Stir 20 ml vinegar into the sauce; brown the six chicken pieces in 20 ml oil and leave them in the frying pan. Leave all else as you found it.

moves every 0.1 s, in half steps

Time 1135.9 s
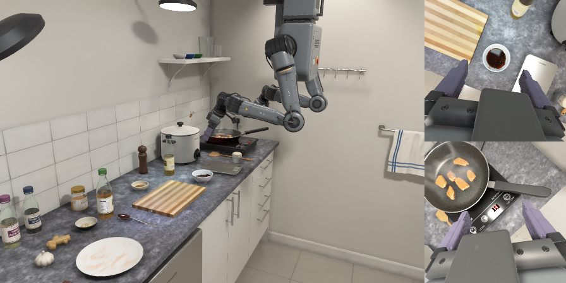C516 R577613812471581551587500550094e659579732 L497614666459591508520500598094e599584633

hold
hold
hold
hold
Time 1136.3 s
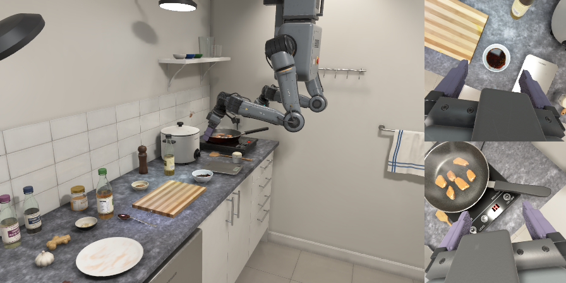C516 R577613812471581551587500550094e658579732 L497614666459591508520500598094e599584633

hold
hold
hold
hold
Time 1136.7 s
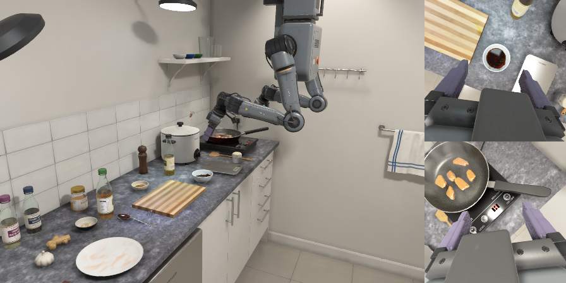C516 R577613812471581551587500550094e658579732 L497614666459591508520500598094e599584633

hold
hold
hold
hold
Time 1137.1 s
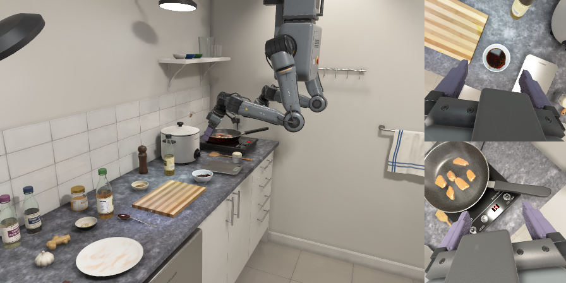C516 R577613812471581551587500550094e658579732 L497614666459591508520500598094e599584633

hold
hold
hold
hold
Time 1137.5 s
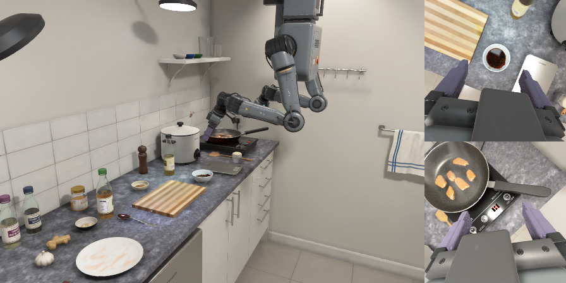C516 R577613812471581551587500550094e658579732 L497614666459591508520500598094e599584633

done
